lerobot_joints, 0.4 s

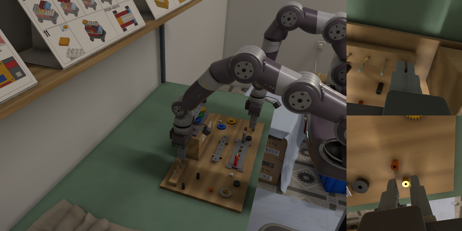R joints 0 26 42 106 2 6 -3, 354 -188 52, 0 0 -100, 2 -100 0, 21. L joints -3 69 -10 82 0 40 3, 561 166 73, 0 0 -100, 1 -100 0, 2. Torso joints 747. Base. Camera 253 937 789, 34 -77 -54, -91 -40 -1
{"right_j1.pos": 0.1, "right_j2.pos": 26.2, "right_j3.pos": 42.1, "right_j4.pos": 105.8, "right_j5.pos": 1.8, "right_j6.pos": 5.9, "right_j7.pos": -2.8, "right_grip.pos": 22, "left_j1.pos": -2.5, "left_j2.pos": 68.8, "left_j3.pos": -10.4, "left_j4.pos": 82.0, "left_j5.pos": 0.3, "left_j6.pos": 39.7, "left_j7.pos": 3.1, "left_grip.pos": 3, "t1.pos": 747.4, "forward.pos": 0.0, "left.pos": 0.0, "turn_left.pos": 0.0}

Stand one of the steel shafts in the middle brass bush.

{"right_j1.pos": 0.1, "right_j2.pos": 26.2, "right_j3.pos": 42.1, "right_j4.pos": 105.8, "right_j5.pos": 1.8, "right_j6.pos": 5.8, "right_j7.pos": -2.8, "right_grip.pos": 22, "left_j1.pos": -3.2, "left_j2.pos": 59.1, "left_j3.pos": -10.9, "left_j4.pos": 88.5, "left_j5.pos": 0.2, "left_j6.pos": 43.4, "left_j7.pos": 3.9, "left_grip.pos": 0, "t1.pos": 747.4, "forward.pos": 0.0, "left.pos": 0.1, "turn_left.pos": 0.0}
